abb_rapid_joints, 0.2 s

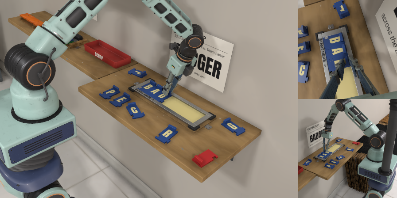R joints 0 49 -22 88 -139 -59 -132, 571 -49 38, 0 32 -95, 100 2 1, 23. Torso joints 426. Base. Camera -285 -796 752, 58 59 -56, 73 -68 6
MoveAbsJ [-0.4,48.8,-21.9,87.6,-139.0,-58.9,-132.4], vmax, fine, tool0;
g_MoveTo 22.6;
Set_torso [425.9];
Set_base [0.0,0.0,0.0];

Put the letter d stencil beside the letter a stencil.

MoveAbsJ [-0.5,48.6,-22.0,87.4,-139.1,-59.6,-131.9], vmax, fine, tool0;
g_MoveTo 22.3;
